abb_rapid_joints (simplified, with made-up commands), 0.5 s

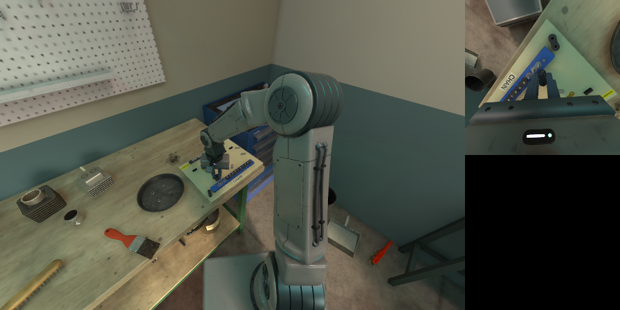R joints 7 24 34 116 -19 45 46, 470 158 66, 0 0 -100, 14 99 0, 14. Torso joints 528. Base. Camera 5 141 643, 71 -8 -70, -11 -99 0
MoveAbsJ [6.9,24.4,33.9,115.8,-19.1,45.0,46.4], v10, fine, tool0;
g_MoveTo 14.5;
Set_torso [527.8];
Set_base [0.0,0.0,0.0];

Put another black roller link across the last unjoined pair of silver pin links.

MoveAbsJ [1.4,21.9,23.8,117.8,-12.9,42.6,77.0], v100, fine, tool0;
g_MoveTo 0.4;
Set_base [-0.1,0.0,0.0];
